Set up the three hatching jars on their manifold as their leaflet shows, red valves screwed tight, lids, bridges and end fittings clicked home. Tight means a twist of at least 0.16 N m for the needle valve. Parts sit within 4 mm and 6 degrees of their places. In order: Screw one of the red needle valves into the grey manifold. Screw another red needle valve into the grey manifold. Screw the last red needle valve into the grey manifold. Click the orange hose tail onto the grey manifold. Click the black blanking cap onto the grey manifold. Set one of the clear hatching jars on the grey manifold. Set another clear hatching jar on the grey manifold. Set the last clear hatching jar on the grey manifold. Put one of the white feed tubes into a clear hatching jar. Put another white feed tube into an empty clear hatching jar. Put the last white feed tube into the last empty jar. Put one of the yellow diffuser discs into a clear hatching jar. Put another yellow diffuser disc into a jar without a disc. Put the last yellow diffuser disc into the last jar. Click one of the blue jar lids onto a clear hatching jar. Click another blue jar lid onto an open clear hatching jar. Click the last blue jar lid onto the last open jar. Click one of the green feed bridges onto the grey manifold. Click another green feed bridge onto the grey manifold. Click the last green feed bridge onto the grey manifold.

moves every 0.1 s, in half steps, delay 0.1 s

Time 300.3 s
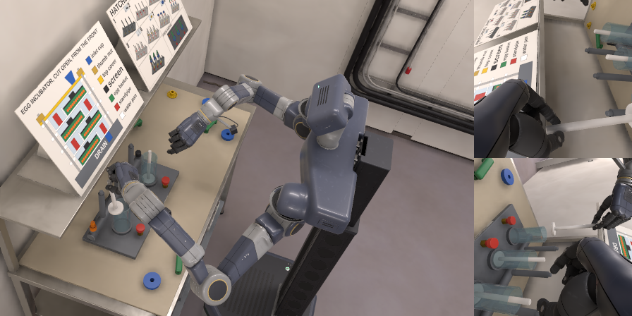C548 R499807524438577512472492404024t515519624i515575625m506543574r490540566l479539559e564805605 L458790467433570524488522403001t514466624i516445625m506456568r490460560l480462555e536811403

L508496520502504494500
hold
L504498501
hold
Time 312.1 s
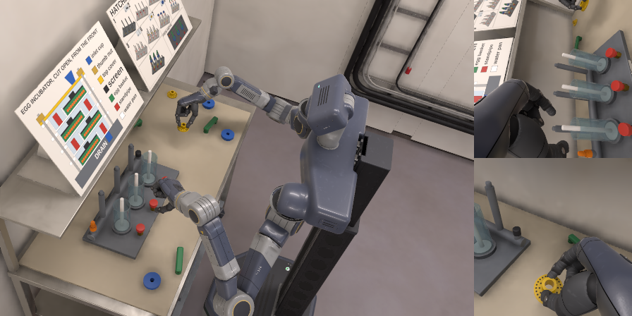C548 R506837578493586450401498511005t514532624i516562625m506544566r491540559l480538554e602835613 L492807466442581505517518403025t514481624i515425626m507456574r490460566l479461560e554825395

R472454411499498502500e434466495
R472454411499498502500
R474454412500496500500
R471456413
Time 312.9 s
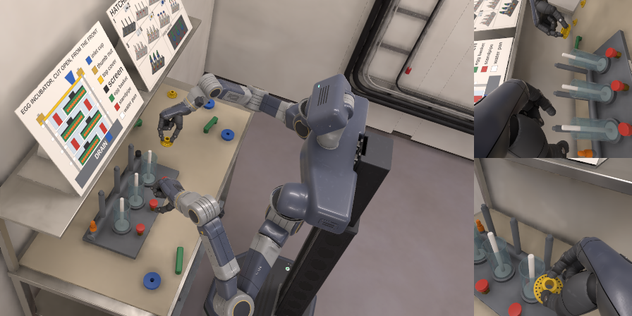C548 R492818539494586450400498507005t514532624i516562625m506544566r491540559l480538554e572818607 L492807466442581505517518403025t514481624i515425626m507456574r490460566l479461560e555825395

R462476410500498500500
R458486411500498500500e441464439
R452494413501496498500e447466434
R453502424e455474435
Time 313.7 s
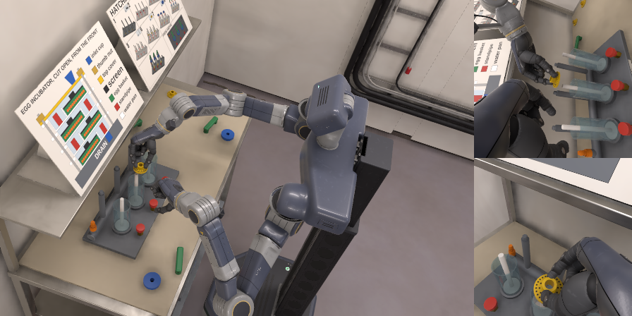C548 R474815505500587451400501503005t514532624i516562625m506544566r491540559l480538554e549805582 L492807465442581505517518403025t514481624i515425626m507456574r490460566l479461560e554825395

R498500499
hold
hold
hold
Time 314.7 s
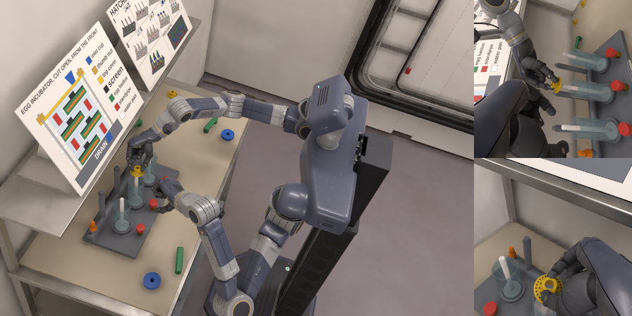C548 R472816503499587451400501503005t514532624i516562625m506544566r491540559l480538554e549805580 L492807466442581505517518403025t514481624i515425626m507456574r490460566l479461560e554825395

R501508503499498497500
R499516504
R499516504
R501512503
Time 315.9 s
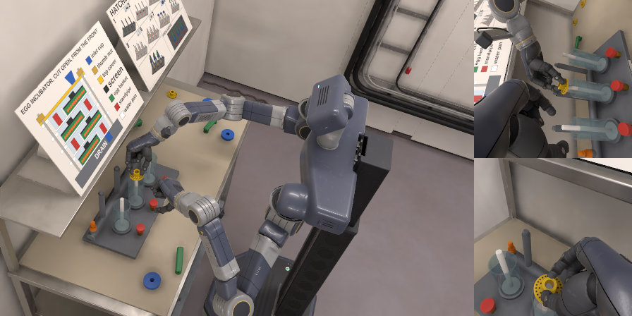C548 R472821504501587451400502502005t514532624i516562625m506544566r491540559l480538554e549808580 L492807466442581505517518403025t514481624i515425626m507456574r490460566l479461560e554825395

R502520501
R504526501
R503526503e505512504
R501524503e503508503
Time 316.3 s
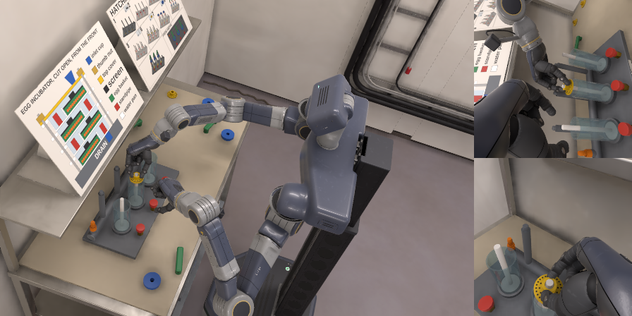C548 R472826503501587451400502502005t514532624i516562625m506544566r491540559l480538554e550810580 L492807466442581505517518403025t514481624i515425626m507456574r490460566l479461560e554825395

R504518501
R504510501
hold
hold
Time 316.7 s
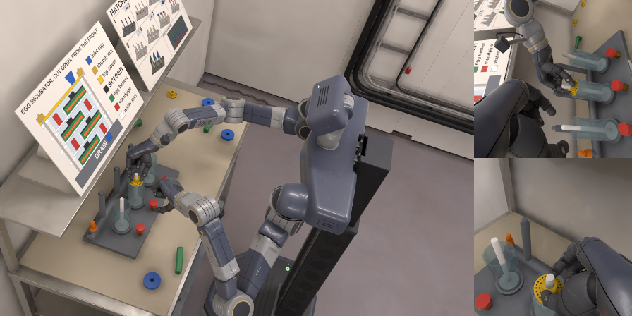C548 R472829504501587451400502502005t514532624i516562625m506544566r491540559l480538554e551812581 L492807466442581505517518403025t514481624i515425626m507456574r490460566l479461560e554825395

hold
Rt501510497i501490497l499500500
Rt500501500i500499500l500500501
Rt500498500i500501500l501500500
Rt500497500i500503500l501500500
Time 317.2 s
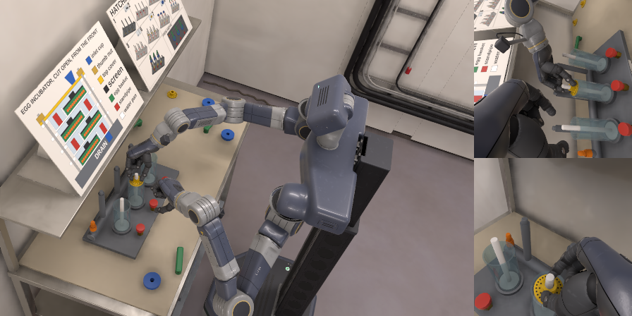C548 R472829504501587451400502502007t514531624i516563626m506544566r491540559l479538554e551812581 L492807466442581505517518403025t514481624i515425626m507456574r490460566l479461560e554825395

Rt500497500i500503500
Rt501493500i500508500m500500502r500500502l500500501
Rt501493500i499508500m500501504l500500502
Rr500501504l500501504
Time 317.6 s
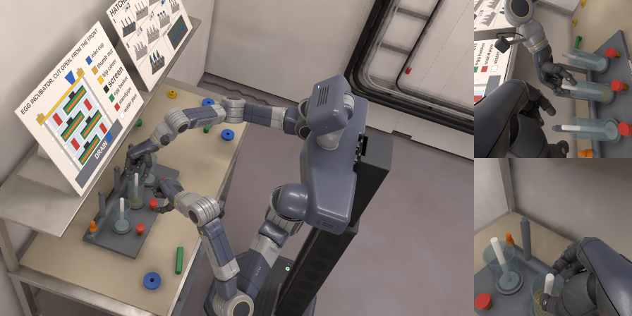C548 R472829504501587451400502502015t514525624i516569626m506544567r491540560l479538555e551812581 L492807466442581505517518403025t514481624i515425626m507456574r490460566l479461560e554825395

Rm500500506r500500504
Rm500500502r499501503l500501503
Rt500499500m500500502r499500502
Rm500500502r500500502
R505490510499504502500m500500502r500500502
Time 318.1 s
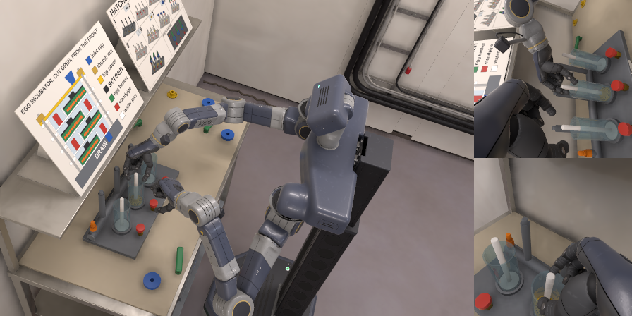C548 R472829504501587451400502502021t515522624i515572626m506544572r490540564l479539559e551812581 L492807466442581505517518403025t514481624i515425626m507456574r490460566l479461560e554825395

R508478526499508504500
R507466547495514507500m500500501
R501458568492522510500
R498458584492526512500e527504548
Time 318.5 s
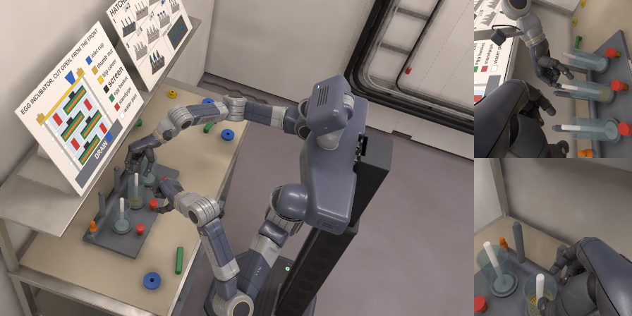C548 R472825509495586450400499508022t515521624i515573626m506544574r490540566l479539559e553812585 L492807466442581505517519403025t514481624i515425626m507456574r490460566l479461560e554825395

R494464595492528512500e531504549
R492474599492528512500e534512546
R494488600492528510500e536520541
R499504599494526506500e540524538
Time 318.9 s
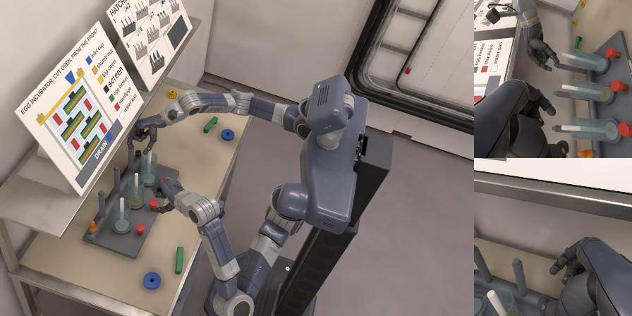C548 R470818528477582447405492529022t515521624i515573626m506544574r490540566l479539559e559814596 L492807466442581505517518403025t514481624i515425626m507456574r490460566l479461560e555825395

R502518601495526502500e543528534
R504526601497526503500e543530528
R504530601497526501500e544532524
R507534600497524501500e543530522
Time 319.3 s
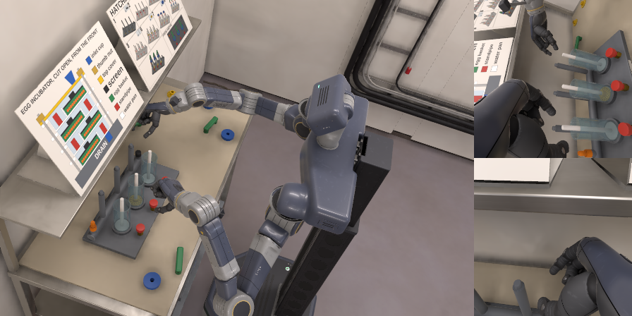C548 R469821550464579450413490548022t515521624i515573626m506544574r490540566l479539559e569820603 L492807466442581505517518403025t514481624i515425626m507456574r490460566l479461560e554825395

R507538598497524501500e542528519
R506538598498524499500e538526513
R506538598498524499500e535522510
R506538598498524499500e533522508
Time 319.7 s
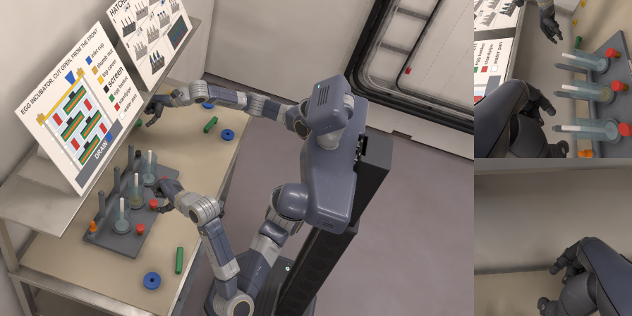C548 R469829572455577456423491563022t515521624i515573626m506544574r490540566l479539559e578827608 L492807466442581505517518403025t514481624i515425626m507456574r490460566l479461560e554825395

R506538598497524501500e530520504
R506536598497524501500e526516505
R506536598498526499500e522512504
R506534598498526499500e514510503
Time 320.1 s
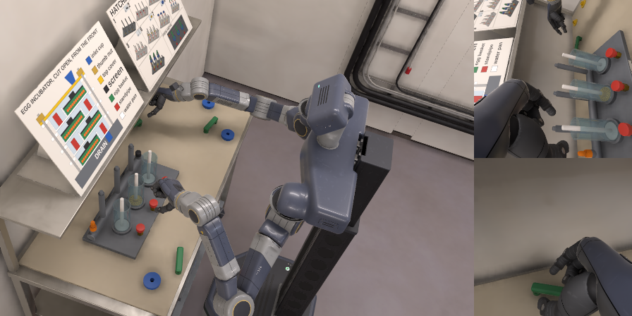C548 R470837594447576463435492576022t515521624i515573626m506544574r490540566l479539559e585831609 L492807466442581505517518403025t514481624i515425626m507456574r490460566l479461560e555825395

R503534599498524499500e510506501
R501534598498524499500e504500501
R501532598498524499500e497496501
R501532598496524499500e493494502
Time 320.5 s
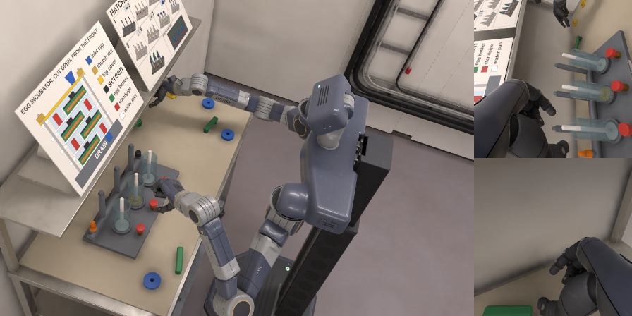C548 R469845616442576472450494587022t515521624i515573626m506544574r490540566l479539559e588832610 L492807466442581505517518403025t514481624i515425626m507456574r490460566l479461560e555825395

R499532597496526499500e487490502
R499530591498524499500e483486500
R500526583498522499500
R501522568498518499500
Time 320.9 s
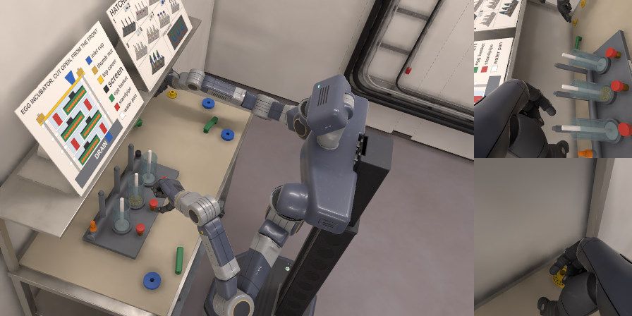C548 R469852637439577481467497594022t515521624i515573626m506544574r490540566l479539559e586830610 L492807466442581505517518403025t514481624i515425626m507456574r490460566l479461560e554825395

R502516549501514498500
R502508530
R500502511500504500500
hold
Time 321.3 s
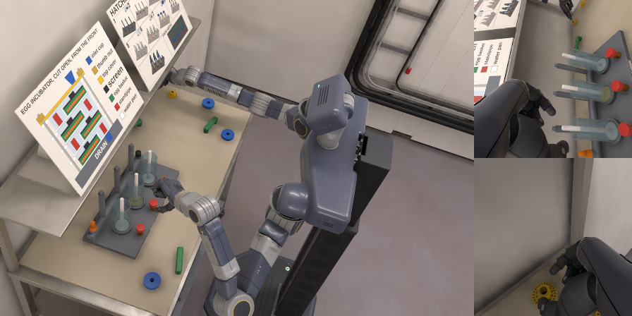C548 R469856649438577486476498597022t515521624i515573626m506544574r490540566l479539559e583828610 L492807466442581505517518403025t514481624i515425626m507456574r490460566l479461560e555825395

R503498499
hold
hold
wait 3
R493520495499498502500t501504501i500494500
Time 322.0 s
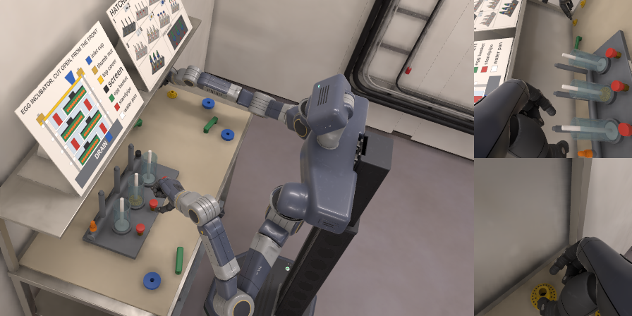C548 R468857650438577487477498597022t515521624i515573626m506544574r490540566l479539559e583828610 L492807466442581505517518403025t514481624i515425626m507456574r490460566l479461560e555825395

R485540495
R485542495t500505500i500494500
R491530497t500506500i500494500
R496516499t500506500i500494500
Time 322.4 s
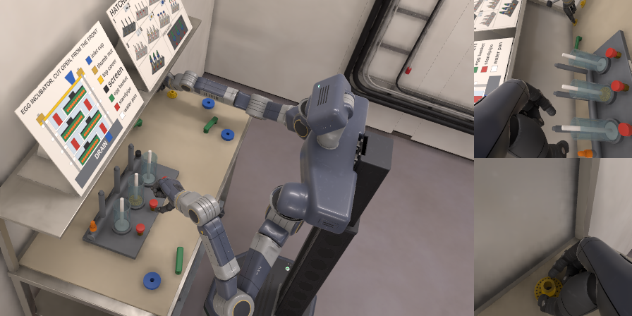C548 R465864649437577486476499597014t515526625i515567626m506544574r490540566l479539559e580829607 L492807466442581505517518403025t514481624i515425626m507456574r490460566l479461560e555825395

Rt500505500i500494500
Rt500505500i500498500
Rt499502499i500496499
Rt500509497i502489497m500500499r500500499
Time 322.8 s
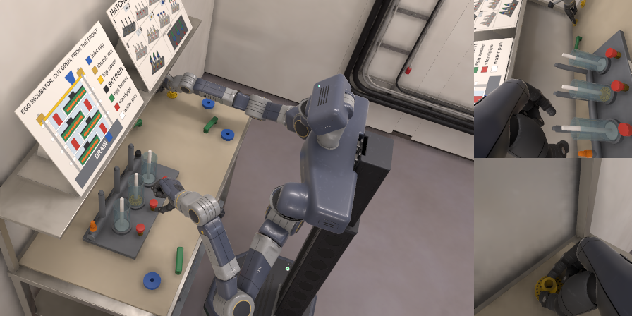C548 R465865649437577486476498597008t516530625i515564626m506544574r490540566l479539559e579829607 L492807466442581505517518403025t514481624i515425626m507456574r490460566l479461560e555825395

Rt501516495i503482494m500500497r500500497l500500497
Rt502521493i504478492l501500497
Rm500500497r500500497
R503498499t501518494i502482493m500500497r500500497l501501498
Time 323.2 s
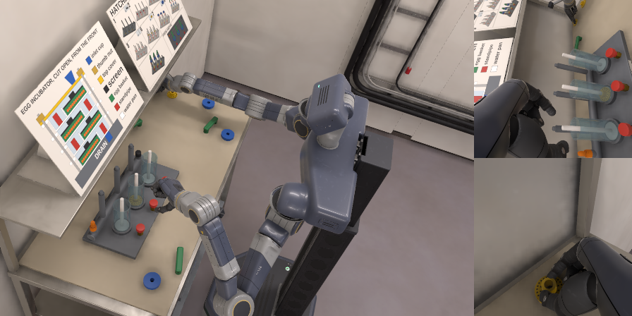C548 R465865649437577486476499597006t516531624i516561626m506544572r490540563l479539557e579829607 L492807466442581505517518403025t514481624i515425626m507456574r490460566l479461560e555825395

Rt501512496i501488496m500500497l500500498
Rt500510497i501490497r500500498l501499498
Rl501498499
Rm500500499
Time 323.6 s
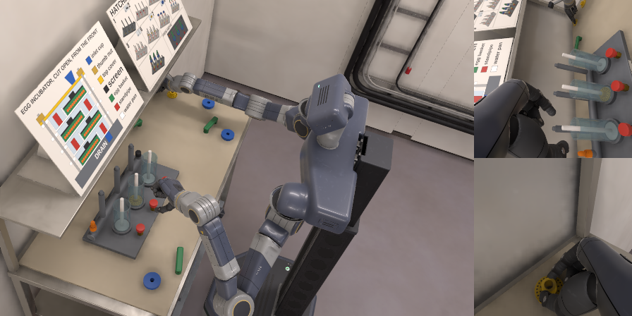C548 R465865649437577486476498597007t516530624i516561626m506544569r490540560l479539554e579829607 L492807466442581505517518403025t514481624i515425626m507456574r490460566l479461560e555825395

hold
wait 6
R503480499
R503462497
R505460487499496502500e507492511
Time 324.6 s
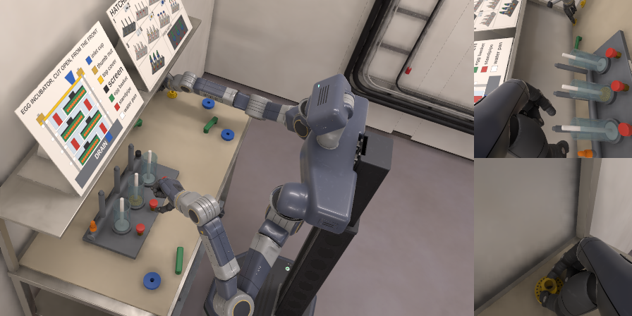C548 R465863649437577486476498597007t515530624i516561626m507544568r490540560l480538554e580829607 L492807466442581505517518403025t514481624i515425626m507456574r490460566l479461560e555825395

R504472470499494502500e512500508
R506474447499490502500e516510503
R507472428499484504500e521518501
R508466412498480506500e522520499
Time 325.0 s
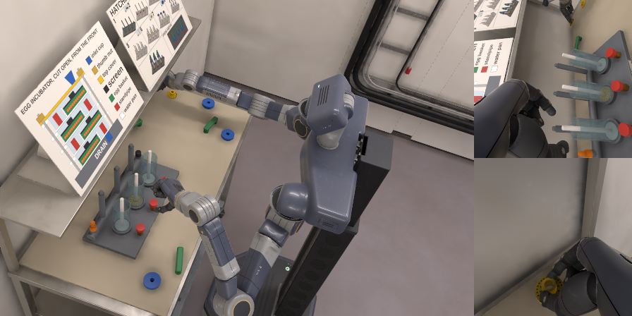C548 R466856640437575482471498596007t515530624i516561626m507544568r490540560l480538554e582829609 L492807466442581505517518403025t514481624i515425626m507456574r490460566l479461560e555825395

R509466403498480506500e518520496
R508462399498478506500e512516496
R508464399499478504500e508512496
R506462400499478504500e502508494
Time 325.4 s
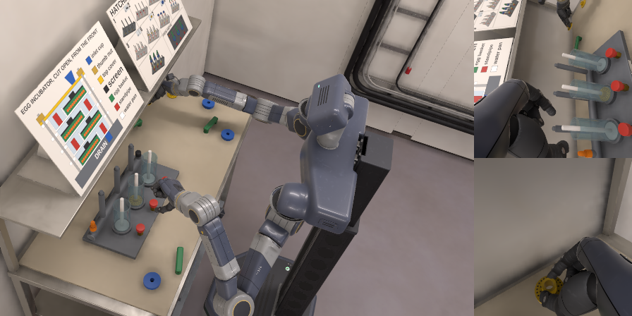C548 R467848619437573472457498590007t515530624i516561626m507544568r490540560l480538554e587834608 L492807466442581505517518403025t514481624i515425626m507456574r490460566l479461560e555825395

R506462400496478505500e498504495
R504460399496478505500e493500495
R503458401497478503500e485494495
R501456403497478503500e478488496
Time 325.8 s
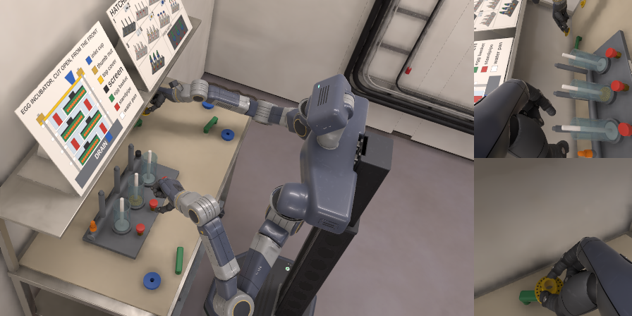C548 R468840596441570461443498582007t515530624i516561626m507544568r490540560l480538554e587835607 L492807466442581505517518403025t514481624i515425626m507456574r490460566l479461560e554825395

R498454404497478503500
R498452404497478501500
R498450406497478501500
R495450407497478501500e460470492
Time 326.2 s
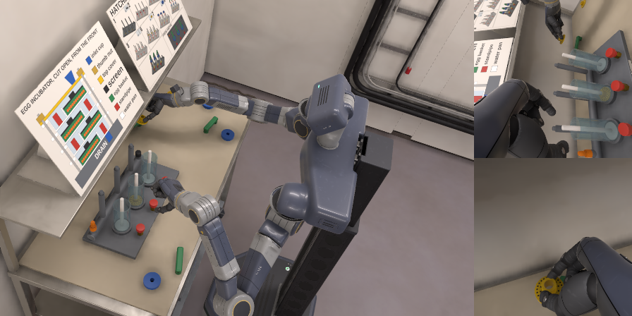C548 R468830575447569450430498572007t515530624i516561626m507544568r490540560l480538554e582832606 L492807466442581505517518403025t514481624i515425626m507456574r490460566l479461560e554825395

R496452405497478501500e457466491
R498454404497478501500e457468485
R498456404497478501500e455472478
R497462401497478501500e454472473
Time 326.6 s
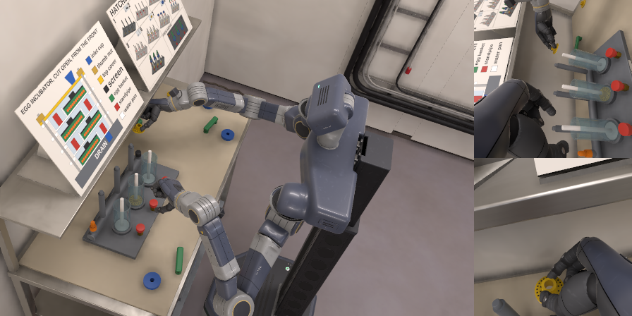C548 R467820554455567441420499559007t515530624i516561626m507544568r490540560l480538554e573826603 L492807466442581505517518403025t514481624i515425626m507456574r490460566l479461560e554825395

R496472399498478499500e456476469
R495482396500478500500e456478463
R493492395500476500500e458480457
R491498395503476499500e459480454
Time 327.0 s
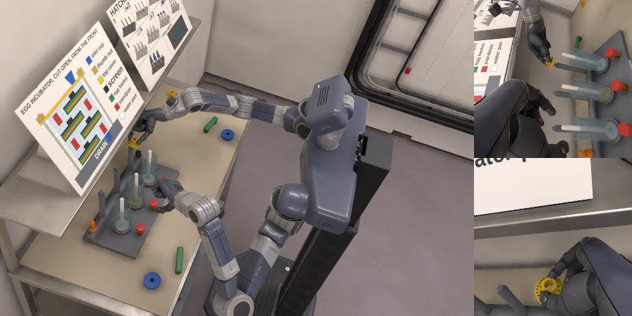C548 R466815531466567434411500545007t515530624i516561626m507544568r490540560l480538554e563821596 L492807466442581505517518403025t514481624i515425626m507456574r490460566l479461560e554825395

R489502394503476499500e459478449
R489500394504476499500
R491496395506476500500
R497494395506476500500
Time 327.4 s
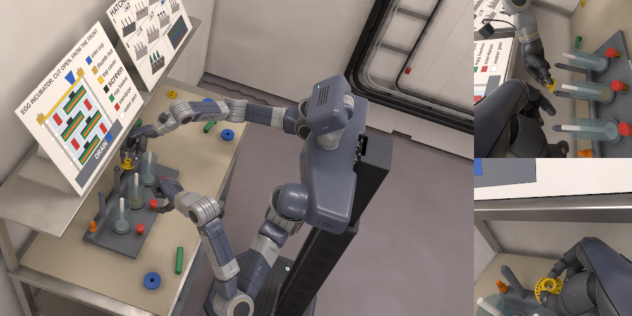C548 R464816507480570431404500528007t515530624i516561626m507544568r490540560l480538554e554815585 L492807466442581505517518403025t514481624i515425626m507456574r490460566l479461560e554825395

R501494396507476498500e467466433
R503496403509478499500e471464432
R503500414510480501500e479470435
R504506436508484501500
